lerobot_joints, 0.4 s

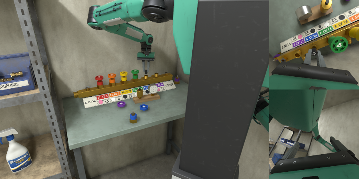R joints -39 1 -19 121 116 -88 50, 158 25 331, -13 79 60, 90 -16 41, 110. L joints 58 72 -84 92 79 -66 40, 511 518 152, 0 0 -100, -30 95 0, 18. Torso joints 882. Base. Camera -581 -16 609, 77 45 -45, 49 -87 -2
{"right_j1.pos": -38.7, "right_j2.pos": 1.1, "right_j3.pos": -18.9, "right_j4.pos": 120.9, "right_j5.pos": 116.4, "right_j6.pos": -87.8, "right_j7.pos": 49.6, "right_grip.pos": 100, "left_j1.pos": 57.6, "left_j2.pos": 72.0, "left_j3.pos": -84.0, "left_j4.pos": 92.2, "left_j5.pos": 78.5, "left_j6.pos": -65.8, "left_j7.pos": 39.8, "left_grip.pos": 17, "t1.pos": 882.2, "forward.pos": 0.0, "left.pos": 0.0, "turn_left.pos": 0.0}

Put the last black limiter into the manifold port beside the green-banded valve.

{"right_j1.pos": -38.7, "right_j2.pos": 1.1, "right_j3.pos": -18.9, "right_j4.pos": 120.9, "right_j5.pos": 116.4, "right_j6.pos": -87.8, "right_j7.pos": 49.6, "right_grip.pos": 100, "left_j1.pos": 58.0, "left_j2.pos": 71.8, "left_j3.pos": -85.1, "left_j4.pos": 91.7, "left_j5.pos": 78.3, "left_j6.pos": -64.7, "left_j7.pos": 39.9, "left_grip.pos": 13, "t1.pos": 881.9, "forward.pos": 0.0, "left.pos": 0.1, "turn_left.pos": 0.0}
